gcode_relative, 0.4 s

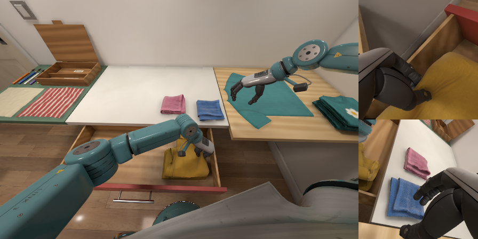R 452 -393 270, 0 0 -100, 67 74 0, 50, tips 15 14 124, 21 79 126, 4 79 125. L 346 -183 71, 5 11 -99, 39 91 12, 2, tips 19 -38 124, 21 -56 125, 4 -55 125. Base. Head -17 52. Camera 167 -22 621, 59 -18 -79, -29 -96 0

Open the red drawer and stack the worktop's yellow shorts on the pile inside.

T1 G91 G1 X0.0 Y0.0 Z0.0 A0.0 B0.0 C0.0 S50.2
T2 G91 G1 X-1.4 Y0.5 Z-8.1 A-0.9 B0.3 C0.0 S0.0
